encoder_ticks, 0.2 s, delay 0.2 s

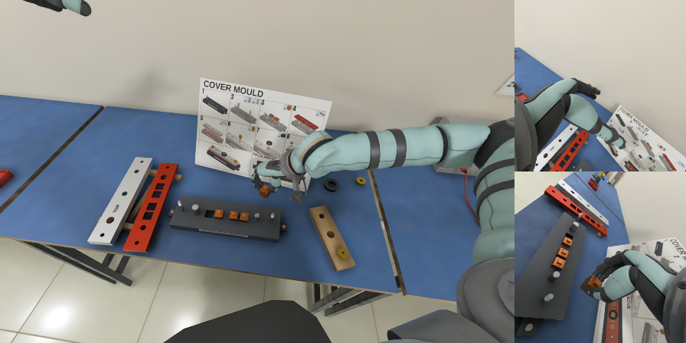R joints 65 71 -73 126 66 -52 53, 432 -146 109, 2 1 -100, 73 69 2, 18, tips 12 23 104, 20 54 105, 5 53 105. L joints 107 78 -54 127 98 -87 163, 461 98 511, 41 -75 -52, -86 -51 7, 81, tips 13 10 103, 18 -89 104, 3 -89 105. Torso joints 258. Base. Head -16 45. Camera 128 -23 579, 60 -19 -78, -27 -96 3
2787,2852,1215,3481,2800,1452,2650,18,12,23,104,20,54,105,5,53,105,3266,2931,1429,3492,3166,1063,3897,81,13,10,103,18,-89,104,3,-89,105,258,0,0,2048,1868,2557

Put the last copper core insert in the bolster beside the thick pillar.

2792,2726,1232,3503,2725,1182,3038,3,14,42,98,19,46,102,5,44,101,3265,2932,1430,3492,3166,1064,3897,81,13,10,103,18,-89,104,3,-89,105,258,0,0,2048,1868,2557
